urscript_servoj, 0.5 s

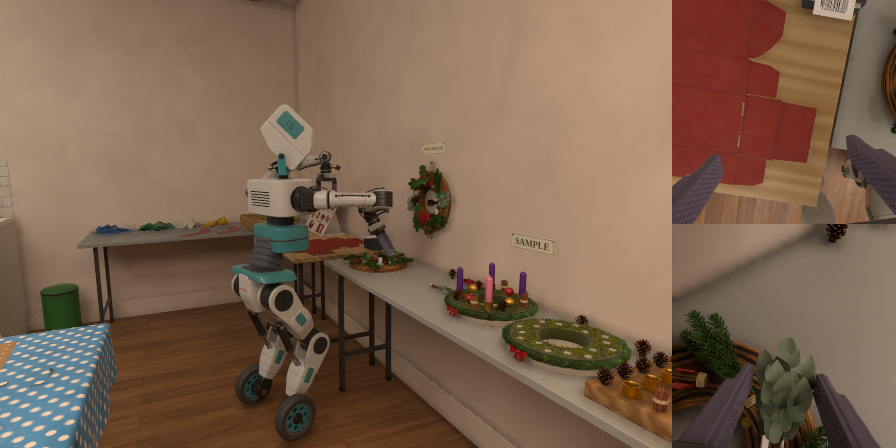R joints 91 51 -103 115 -119 96 -55, 471 -328 94, 26 -43 -87, -86 -50 0, 63. L joints 118 36 -95 85 -68 103 -130, 484 194 317, 0 0 -100, 0 -100 0, 128. Torso joints 294. Base. Camera -1055 -1729 535, 63 76 -14, 77 -64 -2
servoj([1.5923, 0.8980, -1.8011, 2.0070, -2.0846, 1.6698, -0.9601]) # right
rq_move(130) # right
servoj([2.0593, 0.6226, -1.6662, 1.4751, -1.1906, 1.7964, -2.2642]) # left
rq_move(0) # left
set_torso([0.294])
set_base([0.000, 0.000, 0.0000])

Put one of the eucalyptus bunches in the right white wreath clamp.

servoj([1.5069, 0.9068, -1.8463, 1.9339, -2.1780, 1.5652, -0.9729]) # right
rq_move(136) # right
set_base([0.000, 0.000, 0.0003])
